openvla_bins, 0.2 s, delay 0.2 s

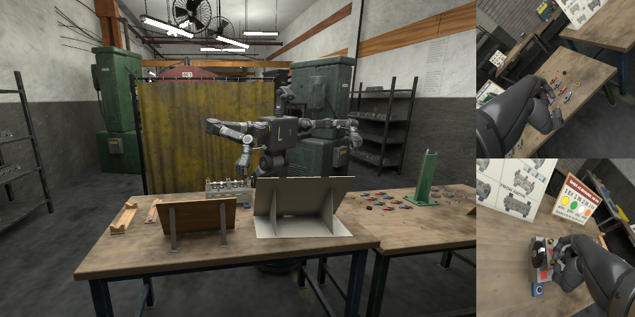R 43 113 1330, 1 97 25, -38 24 -90, 0, tips 12 37 106, 23 56 108, 7 45 70, -10 41 62, -22 41 56. L 843 -55 1668, 0 98 19, 11 -19 98, 12, tips 17 -28 107, 18 -66 108, 6 -43 74, -10 -40 66, -22 -39 60. Base. Camera 590, -1 -97 -26

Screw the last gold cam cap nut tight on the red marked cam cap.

128 128 128 128 128 128 1 129 128 128 128 128 128 128 128 128 128 128 128 128 128 128 128 128 128 128 128 128 33 128 128 128 128 128 128 128 128 128 128 128 128 128 128 128 128 128 128
